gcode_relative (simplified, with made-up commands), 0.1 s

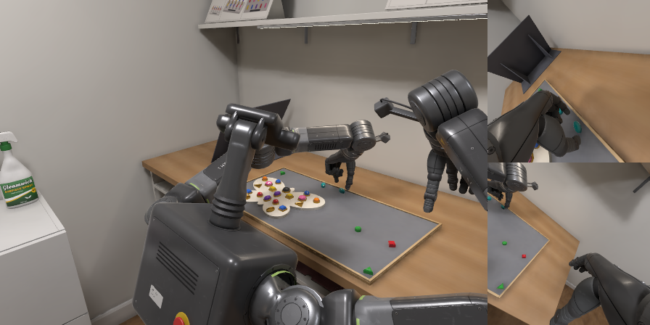R 436 -276 245, 0 0 -100, 100 0 0, 96, tips 15 -12 123, 21 106 124, 4 106 125, -13 107 122, -28 104 102. L 717 147 45, 0 0 -100, -33 -94 0, 29, tips 15 -16 124, 15 -77 125, 7 -43 74, -10 -40 66, -22 -39 60. Base. Camera -215 -515 561, 58 73 -36, 77 -63 -6

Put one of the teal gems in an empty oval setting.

T2 G91 G1 X-0.7 Y-0.9 Z-7.1 A0.0 B0.0 C0.5 S26.7
T2 M100 (thumb) -0.1 -2.0 0.0
T2 M100 (index) 0.0 1.8 0.0
